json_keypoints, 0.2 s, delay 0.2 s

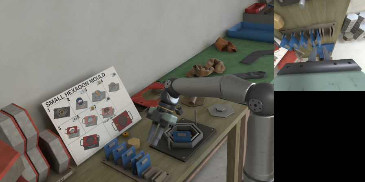R 132 -362 932, 64 -6 -77, 9 100 -1, 20. Base. Camera 844 287 1660, -63 -62 -46, -65 75 -11
{"arm": {"points": [55.2, -354.9, 1024.1, 130.1, -382.1, 932.2, 133.6, -342.7, 931.9]}, "base": [0.0, 0.0, 0.000]}

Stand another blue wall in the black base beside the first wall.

{"arm": {"points": [79.3, -367.3, 1006.6, 156.0, -387.7, 914.4, 156.3, -348.2, 914.4]}, "base": [-0.1, 0.0, 0.000]}
